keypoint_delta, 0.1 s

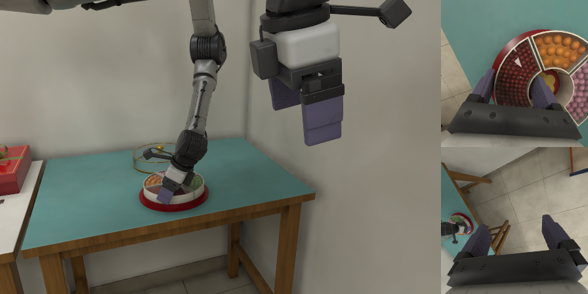R 99 97 377, 21 96 16, 19 12 -97, 94. L -155 475 869, -44 90 7, 15 0 99, 69. Base. Camera 1317, 0 35 94, 100 -1 0

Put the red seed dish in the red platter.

R500500500 L500500500501501511498501489 B500500500
